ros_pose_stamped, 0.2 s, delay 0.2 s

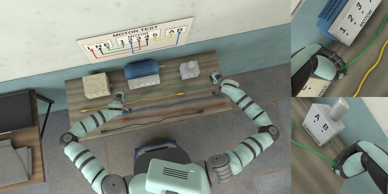R 510 -401 85, 0 -1 -100, 99 14 0, 7, tips 13 32 103, 18 51 105, 3 52 105. L 522 150 51, 1 0 -100, -97 23 -1, 7, tips 13 -31 103, 18 -50 105, 3 -51 104. Base. Camera 196 33 1485, 21 -1 -98, -20 -98 -3
right_pose: {position: {x: 0.5101, y: -0.4006, z: 0.0848}, orientation: {x: 0.656, y: 0.755, z: -0.004, w: 0.006}}
right_gripper: {position: 0.0066}
right_thumb: {thumb_x: 0.0131, thumb_y: 0.0319, thumb_z: 0.1030}
right_index: {index_x: 0.0180, index_y: 0.0505, index_z: 0.1048}
right_middle: {middle_x: 0.0034, middle_y: 0.0515, middle_z: 0.1047}
left_pose: {position: {x: 0.5218, y: 0.1500, z: 0.0512}, orientation: {x: -0.621, y: 0.783, z: -0.002, w: 0.003}}
left_gripper: {position: 0.0067}
left_thumb: {thumb_x: 0.0129, thumb_y: -0.0311, thumb_z: 0.1029}
left_index: {index_x: 0.0178, index_y: -0.0501, index_z: 0.1047}
left_middle: {middle_x: 0.0033, middle_y: -0.0507, middle_z: 0.1043}
base: {forward: 0.0000, left: 0.0000, turn_left: 0.000}

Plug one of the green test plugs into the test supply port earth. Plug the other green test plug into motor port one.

right_pose: {position: {x: 0.5028, y: -0.3129, z: 0.0944}, orientation: {x: 0.536, y: 0.845, z: -0.004, w: 0.004}}
right_gripper: {position: 0.0000}
right_thumb: {thumb_x: 0.0149, thumb_y: 0.0447, thumb_z: 0.0979}
right_index: {index_x: 0.0173, index_y: 0.0413, index_z: 0.1016}
right_middle: {middle_x: 0.0035, middle_y: 0.0474, middle_z: 0.1031}
left_pose: {position: {x: 0.5125, y: 0.1550, z: 0.0740}, orientation: {x: -0.513, y: 0.858, z: 0.001, w: 0.000}}
left_gripper: {position: 0.0000}
left_thumb: {thumb_x: 0.0140, thumb_y: -0.0427, thumb_z: 0.0984}
left_index: {index_x: 0.0168, index_y: -0.0410, index_z: 0.1007}
left_middle: {middle_x: 0.0035, middle_y: -0.0464, middle_z: 0.1026}
base: {forward: 0.0001, left: -0.0001, turn_left: 0.000}
